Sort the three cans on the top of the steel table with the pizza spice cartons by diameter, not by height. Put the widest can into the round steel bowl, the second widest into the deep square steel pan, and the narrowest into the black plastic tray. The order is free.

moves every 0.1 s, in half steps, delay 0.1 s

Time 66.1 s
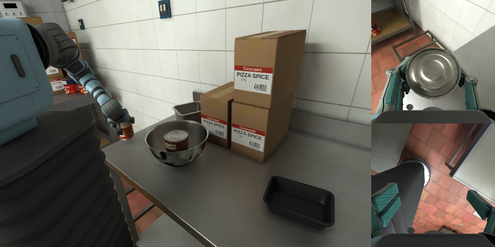C526 R429538267500600500476500403120e381446255 L424600476492561579599501510072e392534468

L605454510506530499500
L603454509507528500500
L603452506507526500500
L602450504507524497500
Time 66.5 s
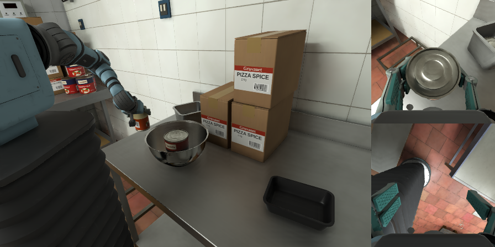C526 R430538268500600500476500403120e381446255 L443592478505558581600501493072e409527472

L602450501507522497500
L601448498507520497500
L601446494507520497500
L598446484504522498500
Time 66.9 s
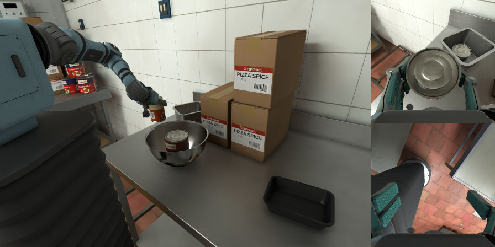C526 R430538267500600500476500403120e381446255 L467580478518555582598501478072e419523472

L593448477504524498500
L592450459499530497500
L588458444497536498500
L579468432494540501500
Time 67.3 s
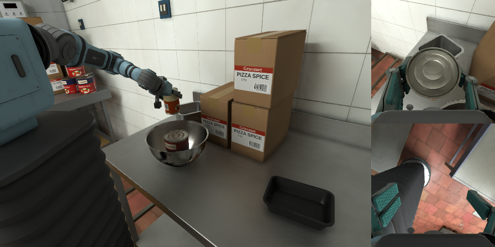C526 R430538268500600500476500403120e381446256 L484572472532556577592501461072e422533468

L571480427494540501500
L568490420492540502500
L567496417492540502500
L569498411493540503500
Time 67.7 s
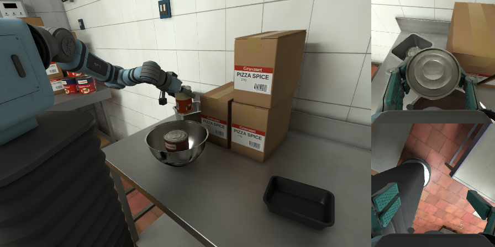C526 R430538267500600500476500403120e381446256 L498569457549561563578501438072e425549459

L570500409493538503500
L572504406494538501500
L573506404496538502500
L574506403496538502500
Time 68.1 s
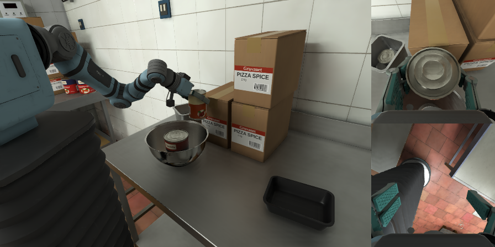C526 R430538267500600500476500403120e381446256 L515570437562565545557502418072e434563440

L570504405496536502500
L570504405497534501500
L569504407497532501500
L570506405496532500500
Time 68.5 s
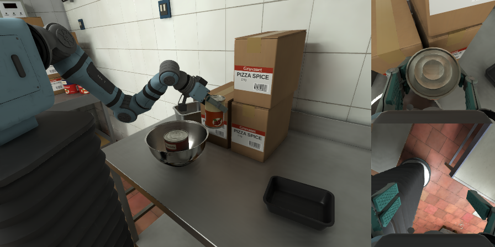C526 R430538267500600500476500403120e381446256 L531572419569566529537501407072e443567421

L571506403496532500500
L568504405498530499500
L566502404499530497500
L564502403499530497500
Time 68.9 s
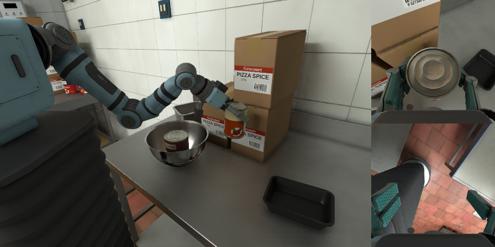C526 R430538267500600500476500403120e381446256 L544574403573566516520501402072e451565406

L564502403497530498500
L564500401497530498500
L559498400498528496500
L557498396499530494500
